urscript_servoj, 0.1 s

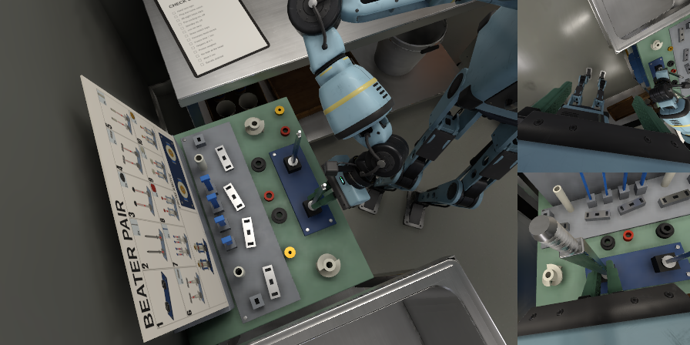R joints 58 70 -82 121 23 -83 113, 392 -431 871, 41 -46 -79, -75 -67 0, 12. L joints 118 0 -71 85 -74 110 -90, 360 -61 1255, 0 0 -100, 0 -100 0, 110. Torso joints 503. Base. Camera 623 -480 1629, -31 -13 -94, -34 94 -1
servoj([1.0115, 1.2222, -1.4255, 2.1148, 0.3930, -1.4434, 1.9670]) # right
rq_move(228) # right
servoj([2.0597, 0.0016, -1.2376, 1.4783, -1.2903, 1.9203, -1.5671]) # left
rq_move(0) # left
set_torso([0.503])
set_base([0.000, 0.000, 0.0000])

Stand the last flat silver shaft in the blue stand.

servoj([1.0093, 1.2225, -1.4266, 2.1169, 0.3918, -1.4433, 1.9694]) # right
rq_move(255) # right
set_base([0.000, 0.000, -0.0003])
